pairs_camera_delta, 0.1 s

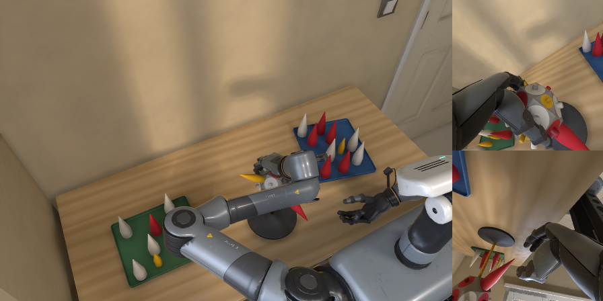R 396 192 1287, -99 0 -13, -8 81 58, 44, tips 17 16 123, 26 77 125, 6 77 125, -13 40 66. L 156 86 1213, 3 63 78, 58 62 -53, 96, tips 26 18 120, 29 -105 123, 6 -105 125, -17 -98 123. Base. Camera 1253, -3 -62 -78

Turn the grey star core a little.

R: position x=+31 y=-57 z=+6 rotation rx=+4.7 ry=+0.4 rz=-11.9 grip=+1 thumb thumb_x=+0 thumb_y=+1 thumb_z=+0 index index_x=+0 index_y=+0 index_z=+0 middle middle_x=+0 middle_y=+1 middle_z=+0 ring ring_x=+0 ring_y=+0 ring_z=+0 | L: position x=+3 y=+0 z=+0 rotation rx=+0.3 ry=+7.7 rz=+9.6 grip=-4 thumb thumb_x=-14 thumb_y=-20 thumb_z=+3 index index_x=-1 index_y=+29 index_z=+4 middle middle_x=+0 middle_y=+20 middle_z=+1 ring ring_x=+0 ring_y=+0 ring_z=+0 | base forward=+0 left=+0 turn_left=+0.0
